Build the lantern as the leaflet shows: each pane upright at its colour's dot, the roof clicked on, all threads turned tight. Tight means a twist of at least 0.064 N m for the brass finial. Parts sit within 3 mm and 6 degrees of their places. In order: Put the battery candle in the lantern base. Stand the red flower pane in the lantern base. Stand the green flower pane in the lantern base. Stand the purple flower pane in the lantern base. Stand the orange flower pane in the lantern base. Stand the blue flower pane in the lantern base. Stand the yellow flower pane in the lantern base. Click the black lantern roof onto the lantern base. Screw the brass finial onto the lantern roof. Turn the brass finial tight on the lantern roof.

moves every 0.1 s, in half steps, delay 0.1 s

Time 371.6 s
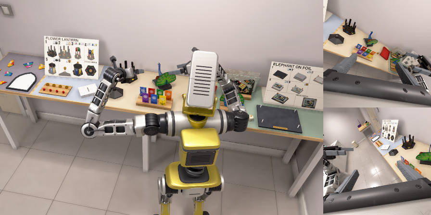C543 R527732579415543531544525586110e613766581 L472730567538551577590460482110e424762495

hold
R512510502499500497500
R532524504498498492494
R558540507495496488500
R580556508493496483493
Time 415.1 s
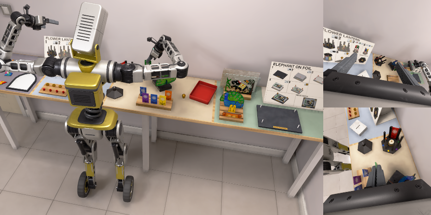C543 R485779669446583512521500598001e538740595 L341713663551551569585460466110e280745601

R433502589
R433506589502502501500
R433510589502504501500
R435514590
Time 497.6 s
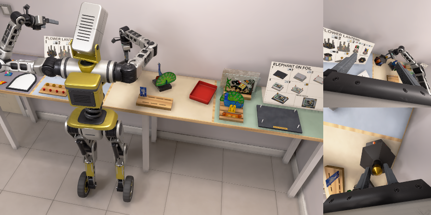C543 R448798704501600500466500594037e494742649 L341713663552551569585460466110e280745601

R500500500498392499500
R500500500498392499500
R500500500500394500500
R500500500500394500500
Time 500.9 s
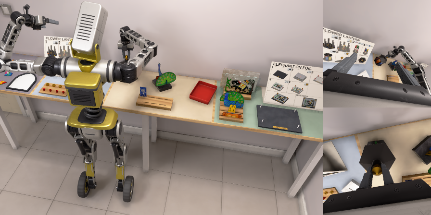C543 R448798705500600500597500477025e494743648 L341713663551551569585460466110e280745601

R500500500500608500500
R500500500500608500500
R500500500500608500500
R500500500500608500500
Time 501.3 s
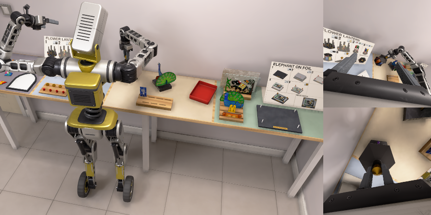C543 R448798705500600500550500414025e494743648 L341713663551551569585460466110e280745601

R500500500500608500500
R500500500500600500500
R500500500500562500500
R500500500500522500500
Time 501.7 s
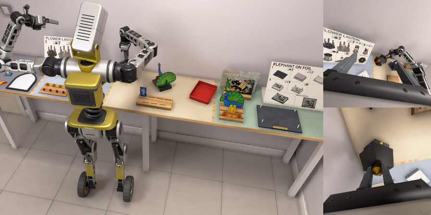C543 R448798705500600500474500403025e494743648 L341713663551551569585460466110e280745601

hold
hold
R500500500500500500512
hold
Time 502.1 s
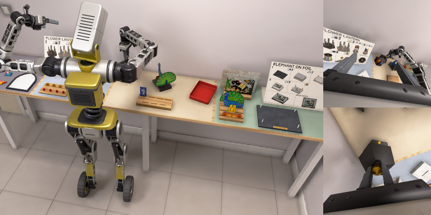C543 R448798704500600500465500406025e494743648 L341713663552551569585460466110e280745601

hold
hold
R500500500500492500500
R500500500500456500500
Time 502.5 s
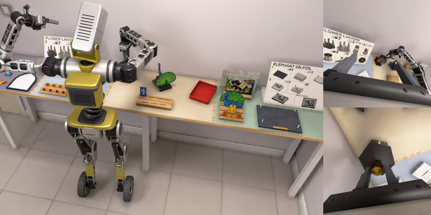C543 R448798705500600500466500406037e494743648 L341713663552551569585460466110e280745601

R500500500500416500500
R500500500500396500500
R500500500500392500500
R500500500500392500500
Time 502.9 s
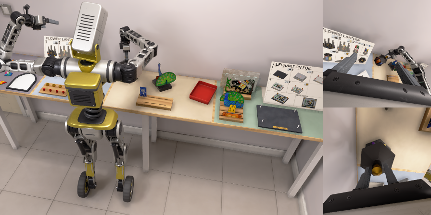C543 R448798704500600500526500404037e494743648 L341713663552551569585460466110e280745601

R500500500500392500500
R500500500500392500500
R500500500500392500500
R500500500500392500500
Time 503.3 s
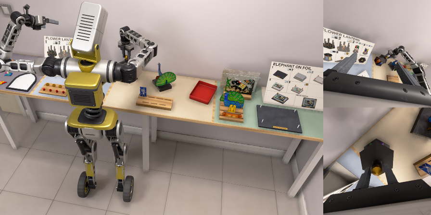C543 R448798704500600500588500452037e494743648 L341713663552551569585460466110e280745601

R500500500500392500500
R500500500500394500500
R500500500500394500500
R500500500500392500500
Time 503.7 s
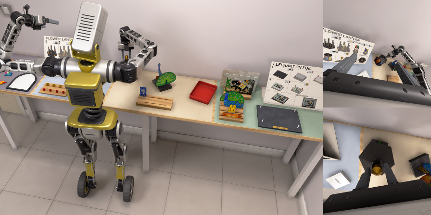C543 R448798704500600499595500530037e493743649 L341713663552551569585460466110e280745601

R500500500500392500500
R500498500500392500500
R500498500500392500500
R500500500500392500500
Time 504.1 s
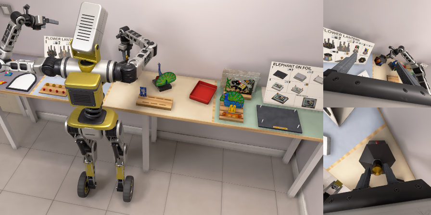C543 R448798704501600500544500590037e493743649 L341713663552551569585460466110e280745601

R502502501500392500500
R502500501500392500500
R500500500500392500500
R500500500500392500500
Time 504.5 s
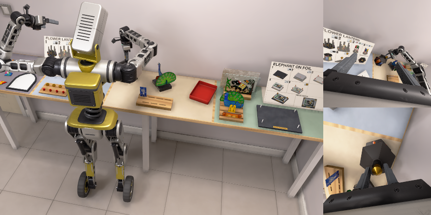C543 R448798705501600500466500594037e493742649 L341713663552551569585460466110e280745601

R500500500500394500500
R500500500500394500500
R500500500500392500500
R500500500500392500500
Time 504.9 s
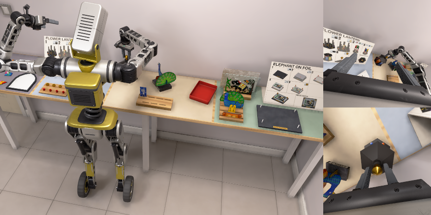C543 R448798704500600501409500541037e494742648 L341713663552551569585460466110e280745601

R500500500500400500500
R498500499500436500500
hold
hold
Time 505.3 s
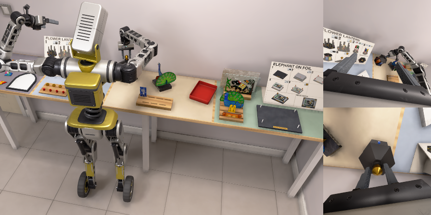C543 R448798704500600501401500484037e494742648 L341713663552551569585460466110e280745601

R499500502500500500481
hold
R500500500
hold
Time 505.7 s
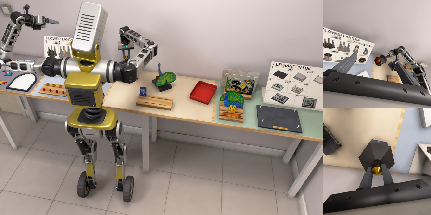C543 R448798705500600501401500483025e494742648 L341713663552551569585460466110e280745601

R500500500500508500500
R500500500500546500500
R500500500500586500490
R500500500500606500500
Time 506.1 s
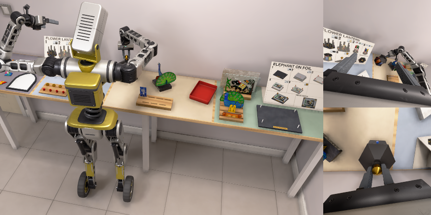C543 R448798705500600501400500507025e494742648 L341713663552551569585460466110e280745601

R500500500500610500500
R500500500500610500500e500492500
R500500500500608500500
R500500500500610500500
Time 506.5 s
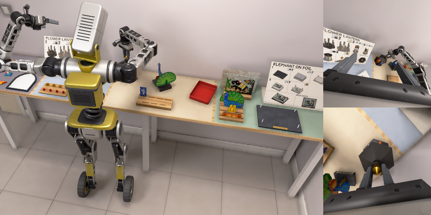C543 R448798705501600500436500577025e494742649 L341713663551551569585460466110e280745601

R500500500500610500500
R500500500499610502500
R500500500500610500500
R500500500500610500500
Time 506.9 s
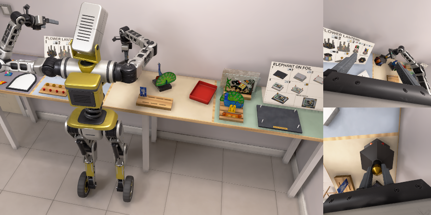C543 R448798705500600500513500599025e493742649 L341713663551551569585460466110e280745601

R500500500500610500500
R500500500500610500500
R500500500500610500500
R500500500500608500500
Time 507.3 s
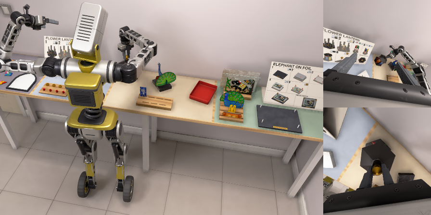C543 R448798704500600499581500558025e493742649 L341713663551551569585460466110e280745601

R500500500500608500500
R500500500502610501500
R500500500500610500500
R500500500500610500500
